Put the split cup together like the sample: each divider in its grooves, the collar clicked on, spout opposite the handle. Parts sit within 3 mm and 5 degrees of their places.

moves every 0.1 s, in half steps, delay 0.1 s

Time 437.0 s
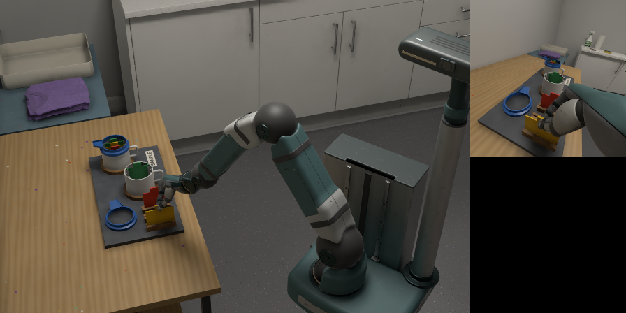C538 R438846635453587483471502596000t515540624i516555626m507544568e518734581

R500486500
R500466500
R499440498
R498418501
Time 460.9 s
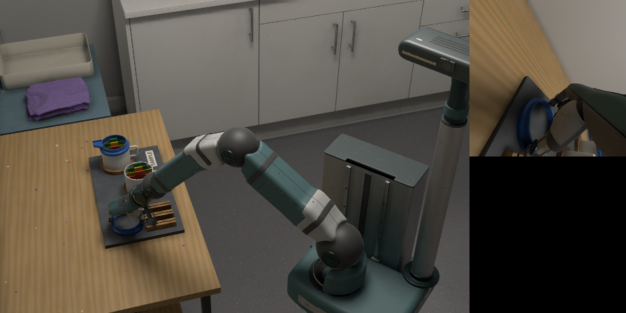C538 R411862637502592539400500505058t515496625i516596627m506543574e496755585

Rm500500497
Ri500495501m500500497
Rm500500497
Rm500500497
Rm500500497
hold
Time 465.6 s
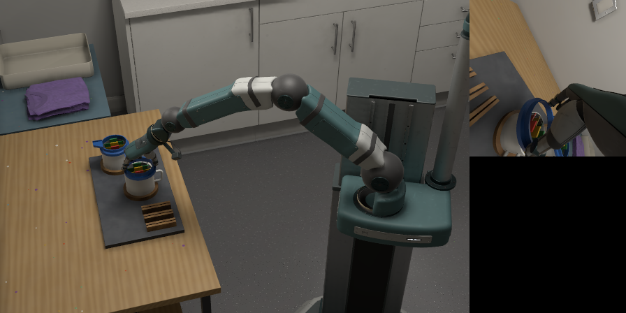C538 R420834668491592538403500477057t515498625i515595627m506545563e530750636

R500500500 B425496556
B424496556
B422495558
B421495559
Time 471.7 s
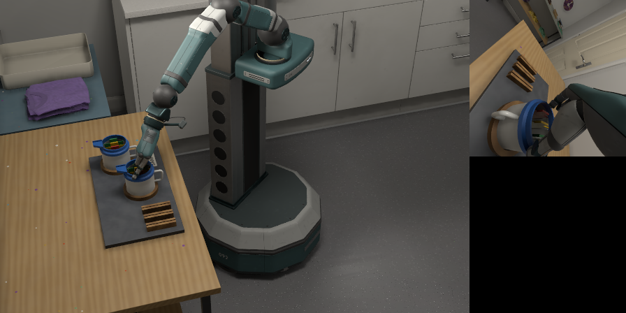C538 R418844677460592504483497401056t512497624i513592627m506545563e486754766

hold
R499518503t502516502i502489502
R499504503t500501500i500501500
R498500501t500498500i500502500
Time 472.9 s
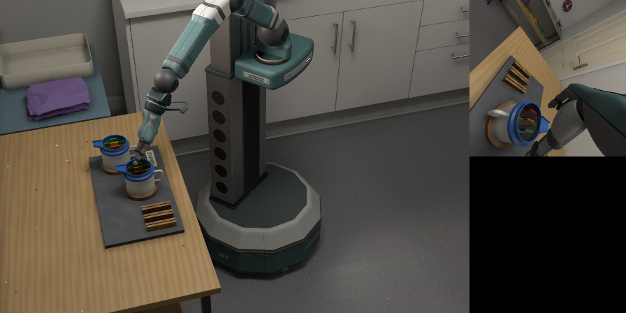C538 R421831682461592505483499401064t512490623i513595627m506544565e490745772

R553452575t502499500i501506498m500500506
R552458572
R546462563i501505498m500500503
R535470548
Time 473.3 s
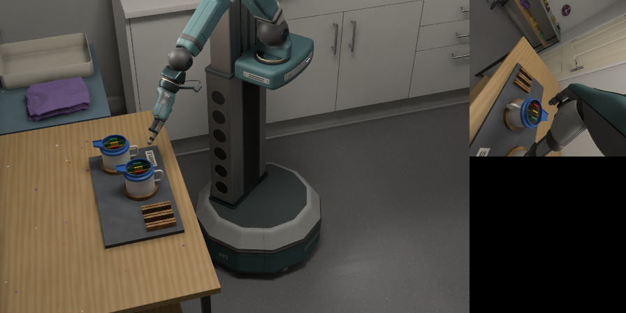C538 R433820698461592505483498401069t515488623i515601625m506543573e502729788

R523480534
R511490517
hold
hold
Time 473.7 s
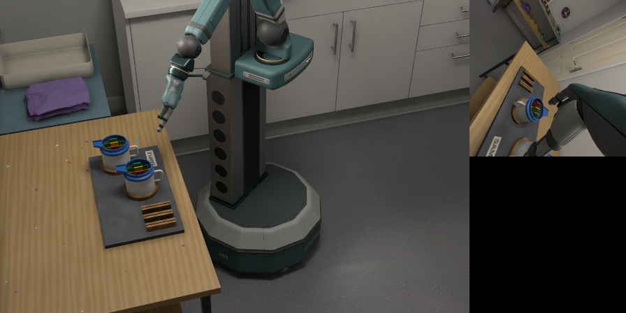C538 R437816704461592505483499401069t515488623i516601625m506543574e506726793

hold
hold
hold
hold
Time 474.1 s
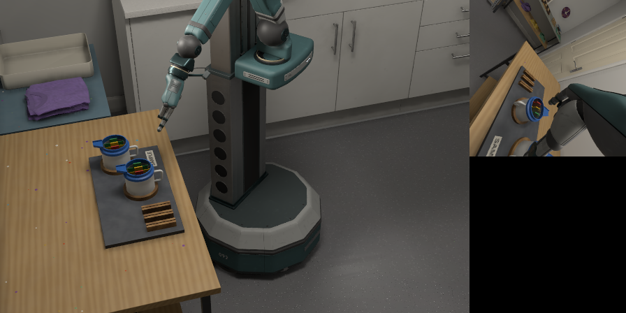C538 R437816704461592506483499401069t515488623i516601625m506543574e506726793

hold
hold
hold
hold
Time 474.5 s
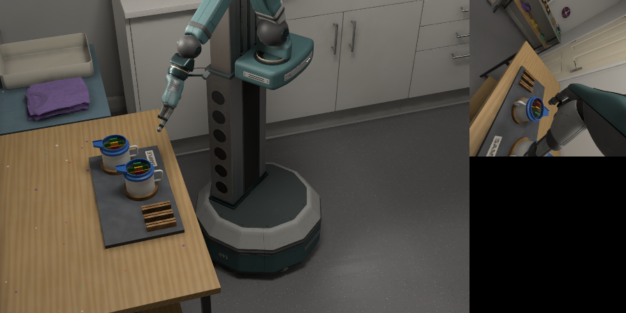C538 R437816704461592506483499401069t515488623i516601625m506543574e505726793

hold
hold
hold
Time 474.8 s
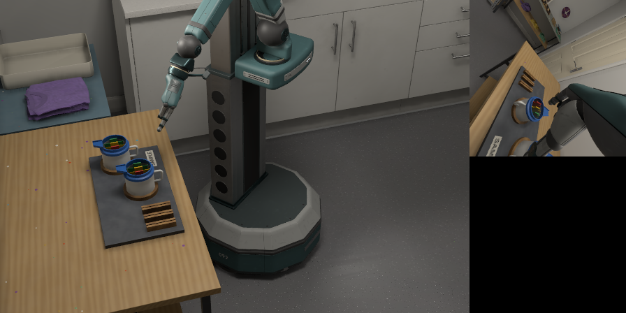C538 R437816704461592506483499401069t515488623i516601625m506543574e505726793

hold
hold
hold
hold
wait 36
done
